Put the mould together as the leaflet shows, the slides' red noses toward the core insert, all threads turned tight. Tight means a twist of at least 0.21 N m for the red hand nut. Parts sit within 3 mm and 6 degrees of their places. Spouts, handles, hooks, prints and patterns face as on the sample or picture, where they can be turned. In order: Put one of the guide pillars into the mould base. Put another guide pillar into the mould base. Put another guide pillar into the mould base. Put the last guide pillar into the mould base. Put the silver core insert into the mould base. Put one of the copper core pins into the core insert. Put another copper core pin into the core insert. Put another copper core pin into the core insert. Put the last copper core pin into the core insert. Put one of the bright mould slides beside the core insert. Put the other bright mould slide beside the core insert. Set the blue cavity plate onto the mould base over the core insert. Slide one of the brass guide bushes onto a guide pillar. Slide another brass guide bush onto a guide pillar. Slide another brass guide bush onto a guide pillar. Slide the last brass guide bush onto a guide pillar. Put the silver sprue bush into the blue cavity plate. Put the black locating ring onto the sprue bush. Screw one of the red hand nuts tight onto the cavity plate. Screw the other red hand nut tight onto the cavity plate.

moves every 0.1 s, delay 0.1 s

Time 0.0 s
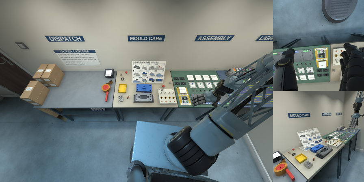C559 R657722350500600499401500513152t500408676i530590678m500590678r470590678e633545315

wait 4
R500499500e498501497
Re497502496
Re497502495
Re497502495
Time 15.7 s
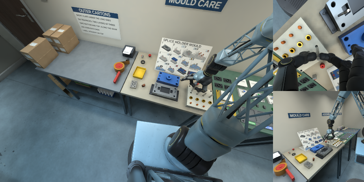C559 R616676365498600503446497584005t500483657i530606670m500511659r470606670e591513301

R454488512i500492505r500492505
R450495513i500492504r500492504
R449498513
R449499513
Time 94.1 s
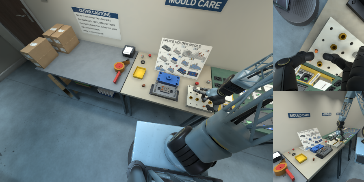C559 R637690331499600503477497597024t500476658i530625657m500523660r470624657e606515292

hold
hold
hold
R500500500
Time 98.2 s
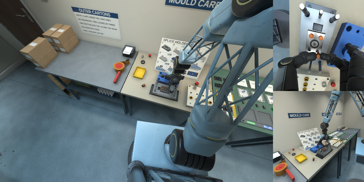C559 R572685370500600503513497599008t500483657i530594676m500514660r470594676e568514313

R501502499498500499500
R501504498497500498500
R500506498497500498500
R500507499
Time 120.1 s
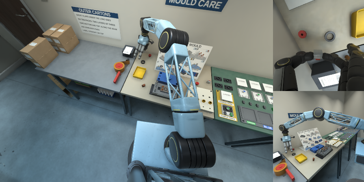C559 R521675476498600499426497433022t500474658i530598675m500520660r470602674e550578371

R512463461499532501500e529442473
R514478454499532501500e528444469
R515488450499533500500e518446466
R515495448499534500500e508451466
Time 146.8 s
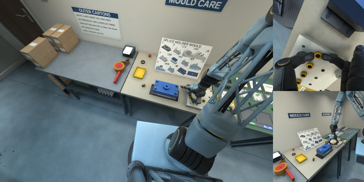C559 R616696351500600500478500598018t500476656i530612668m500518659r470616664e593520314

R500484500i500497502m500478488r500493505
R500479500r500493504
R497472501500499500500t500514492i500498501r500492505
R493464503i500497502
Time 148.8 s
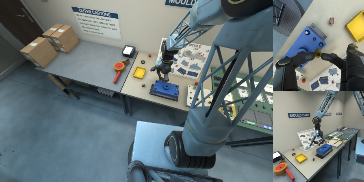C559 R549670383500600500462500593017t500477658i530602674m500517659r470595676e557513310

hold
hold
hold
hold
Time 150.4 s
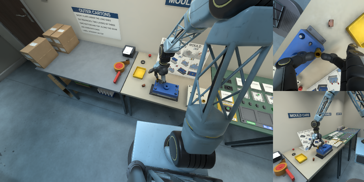C559 R548678384498600496462503592017t500477658i530602674m500517659r470595676e558516318

R500505500
hold
hold
R500503500t500511494i500504497m500484492
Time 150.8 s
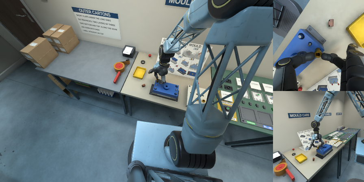C559 R548679384498600496462502592017t500477657i530602674m500518659r470595676e558517318

R500501500t500504498i500502499m500494497
R500499499t500499500i500501500m500499500
R500496499m500501500
R500492500t500498500
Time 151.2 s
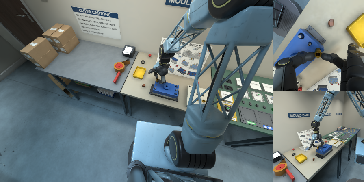C559 R548678384498600496462503592018t500477657i530602674m500518660r470595676e558516317

R500489500t500498500i500499500m500502500
R500492500t500496500i500508495m500505500r500511494
Ri500514490m500506500r500519489
Ri500514491r500520488
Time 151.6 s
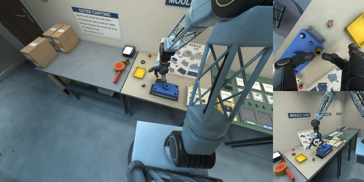C559 R548675384498600496462502592025t500474657i530610669m500522660r470604672e558515315

Ri500507495r500518488
R500500500500500499500t500504501i500513489m500498501r500514490
R499501500501500498500t500507501m500495501
R498502500502499497500t500506500m500495500
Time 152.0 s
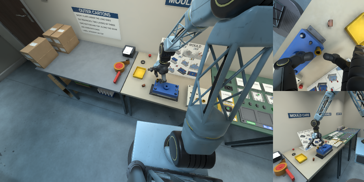C559 R548675384499600497462503592023t500476658i530620661m500522660r470623658e557515315

R498502499502499498500t500504500m500494500
R500502500t500503500m500495500
R501503500
R501504500t500503500
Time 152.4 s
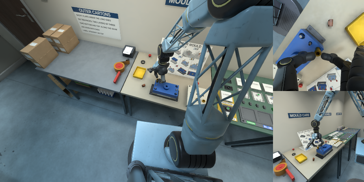C559 R548676384501600499461502592013t500480658i530621660m500516661r470624657e556515315

R500508500t500502498i500503498m500494497r500499501
R500511500t500500499i500504496m500500499r500500499
R499513499t500500501
R499514499i500502498m500504502r500501499
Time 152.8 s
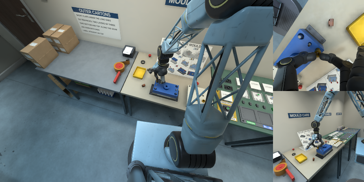C559 R548679384501600499461502592008t500482655i530624657m500513657r470621660e556516318

R499516500t500499502i500500501m500499502r500502498
R499519500t500502500i500494505m500493499r500500499
R499520500t500506499i500493506m500487496r500496503
R500520499t500508498i500490508m500486494r500494505
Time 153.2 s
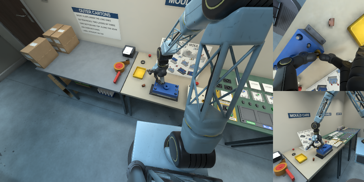C559 R547682384501600499461502592000t500485652i530618663m500508654r470617664e556518320

R500520498t500505500i500494505m500491497r500494504
R500519499t500502504i500495503m500499502r500495503
R499519500500500500500t500498506i500493504m500503505r500492505
Rt500497507m500505507r500492505
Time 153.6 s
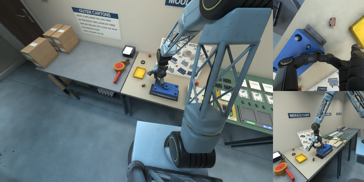C559 R548684385501600499461502592000t500487649i530608670m500506651r470609669e555519322

Rt500498507i500493504m500503506r500492505
Rt500500506i500494503m500500505r500494503
R499515500
R499504500t500496507i500504498m500505507r500505497
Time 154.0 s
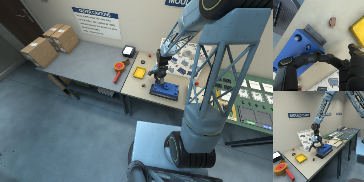C559 R548684384501600499461502592000t500487649i530600674m500506651r470600674e555519322

R499491500t500490507i500516490m500514509r500516490
R499484500t500485507i500516490m500520508r500521485
R502479498t500486505i500514490m500518504r500518486
R512478494i500510491m500510502
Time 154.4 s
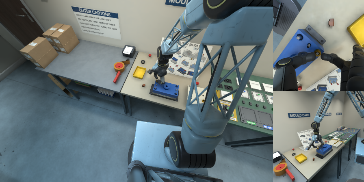C559 R548678384501600499461502592024t500476657i530617664m500523659r470619661e556516316

R525478489500499500500i500507494
R538486483500498500500i500506495
R546496479500497500500t500499500
R549504478500497500500
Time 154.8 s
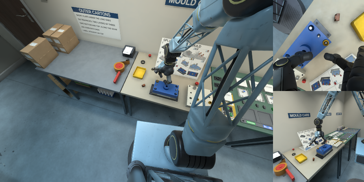C559 R561672377501600499459501591032t500471658i530625657m500527660r470624657e562511308

R550507478500497500500
R550508477500497500500
R550509477500497499500
R549508477500497499500
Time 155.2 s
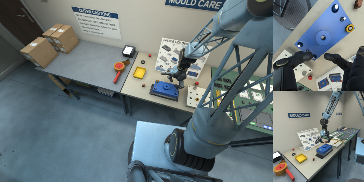C559 R582675368500600500455500589033t500471658i530624657m500527660r470624657e571510304

R549508478500497499500
R549508478500497500500
R549509478500497500500
R549509477500497499500
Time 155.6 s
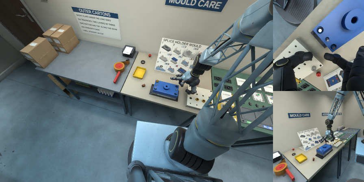C559 R602679359500600500450500587033t500471658i530624657m500527660r470624657e581511302

R549510477500497499500
R548513478
R545517479499498500500
R535522484499498499500
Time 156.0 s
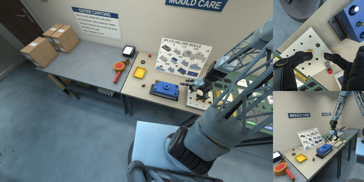C559 R622684350500600500447500585033t500471658i530624657m500527660r470624657e593514301

R523523490500498499500
R511515496
R503505499
hold
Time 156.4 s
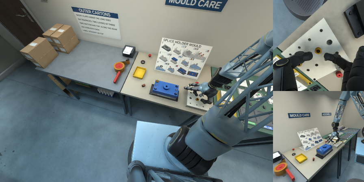C559 R628690347500600500446500584033t500471658i530624657m500527660r470624657e599518304

R499500500
hold
hold
R499500500
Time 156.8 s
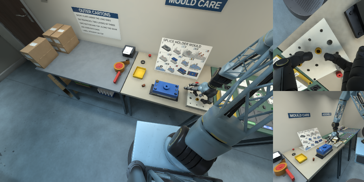C559 R628690347500600500446501584033t500471658i530624657m500527660r470624657e599518304

R499500500
hold
hold
R500511501t500504500m500496500
R499521501t500506500m500495500
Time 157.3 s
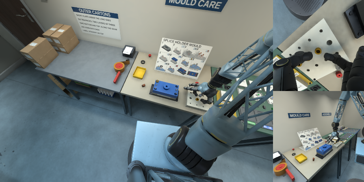C559 R628692347500600500446500584032t500471658i530624657m500526660r470624657e600518306

R500521501m500495500
R500512500m500495500
R500504500501500500500t500498500m500495500
Rm500495500
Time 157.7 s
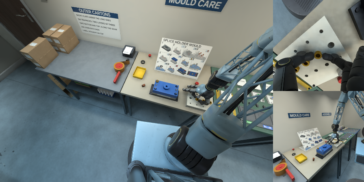C559 R628697347500600500446500584022t500475657i530624657m500520660r470624657e603522310

Rt500501499m500496498r500499501
Rt500508497i500497503m500489494r500495504
R500500499t500513494i500493506m500481489r500493506
R500497499t500514494i500490508m500480488r500492506
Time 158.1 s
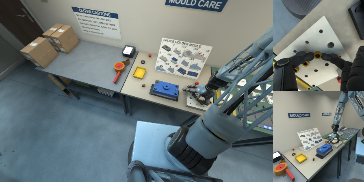C559 R628697347500600500446500584019t500476656i530622660m500518658r470621660e603522309

R500492500t500514494i500492507m500478488r500492506
R500487500t500515494i500492506r500492506
R499482500i500492505r500492505
R499476500i500492505r500492505
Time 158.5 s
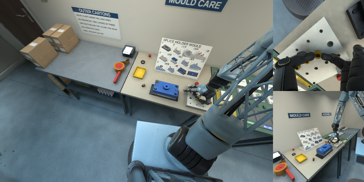C559 R628693347500600500446500584017t500477658i530611668m500517659r470612667e600519306

R495467501t500515492i500493505r500492505
R489460503i500492505r500492505
R475461505i500495503r500492504
R462467508i500500499r500492504
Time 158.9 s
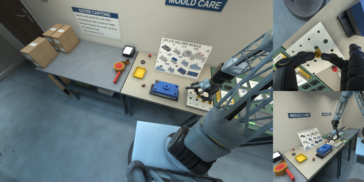C559 R623678348500600501446500584017t500477658i530602674m500517659r470602672e590511295

R452477511i500500499r500493504
R447486512i500498501m500479488r500495503
R445493512i500494503
R445495511
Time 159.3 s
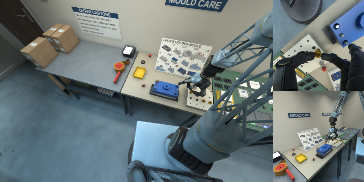C559 R602671353501600500446500584017t500477658i530601674m500517659r470595676e578507291

R445496512
R445496512t500515491i500497501
R445496512
R444496512
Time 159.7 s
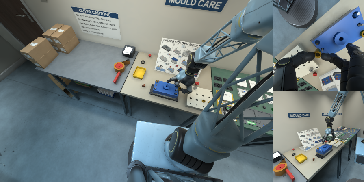C559 R579669358501600500446501584017t500477658i530596676m500517659r470595676e569505291

R445496512
R445496512
R445498512
R446501511500500501500
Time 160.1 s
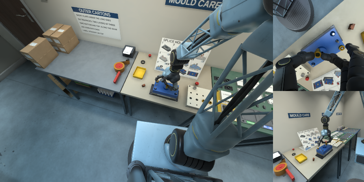C559 R556667363501600500446501584017t500477658i530595676m500517659r470595676e562506294

R455507509
R468512507
R483509504
hold
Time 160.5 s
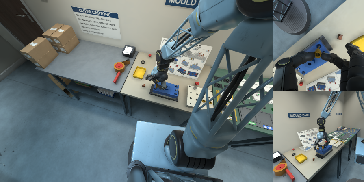C559 R542671365501600500446501584017t500477658i530595676m500517659r470595676e558508300

hold
R501500499500500501500
hold
R501500500
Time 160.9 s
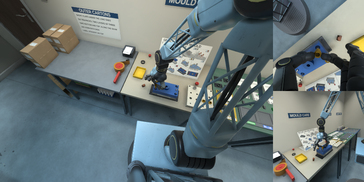C559 R541671365500600500446500584017t500477658i530595676m500517659r470595676e558508300

R501500500
R501505501498500500500
R501511501496500499500
R501513501
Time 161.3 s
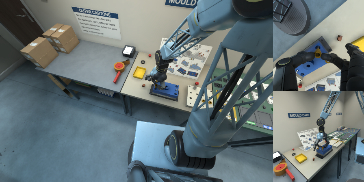C559 R542673366501600497446503584017t500477658i530595676m500517659r470595676e558509304

R501510500
R500507499500500500500
R500508500
R500509501
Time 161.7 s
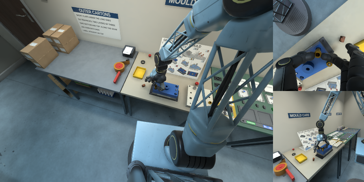C559 R542677366501600496446504584017t500477658i530595676m500517659r470595676e558511308

R500508500
hold
hold
R501503500
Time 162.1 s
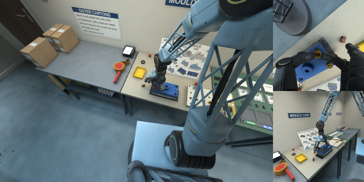C559 R542679366501600496446504584017t500477658i530595676m500517659r470595676e558512309

Rt500515490i500499500m500479489
Rt500511493m500484492
R500502500t500504498i500501500m500494498
R500501500t500499500i500501500m500499500
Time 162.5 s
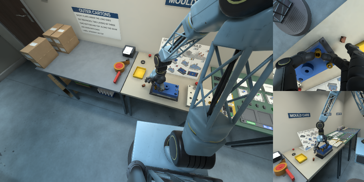C559 R542679366501600496446504584017t500477658i530596676m500517659r470595676e558512309

R500499500m500501500
R501497500t500499500
R501492499t500498500m500502500
R500489499t500497500i500509495m500505500r500510495
R500491500t500496500i500517491m500507500r500517491
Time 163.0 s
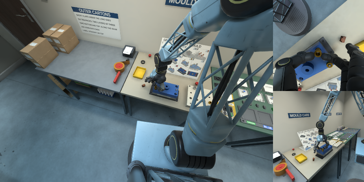C559 R542677365501600496446504584019t500476658i530596676m500518659r470595676e558511306

Rt500497500i500520489r500517490
R500500500i500517488m500503501r500516489
Ri500510492r500513490
Rt500504500i500509492m500499500r500512491
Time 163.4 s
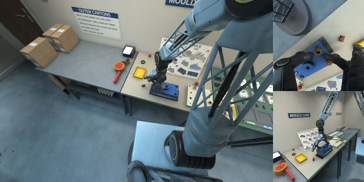C559 R542675365501600496446504584029t500473658i530616665m500525660r470615665e558510306

R499501500501500500500t500506500m500495500
R499502500503500501500
R499503500t500504500m500495500
R500503500t500503500m500495500
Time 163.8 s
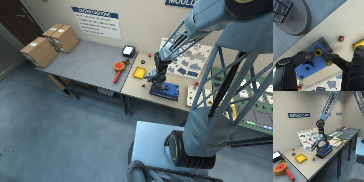C559 R542676366500600499446501584020t500477658i530621661m500521660r470625657e558510305

R500503500m500496500
R500504499t500503500m500497500
R500508499t500499500m500499500
R500514500t500503498i500502498m500493497r500498502
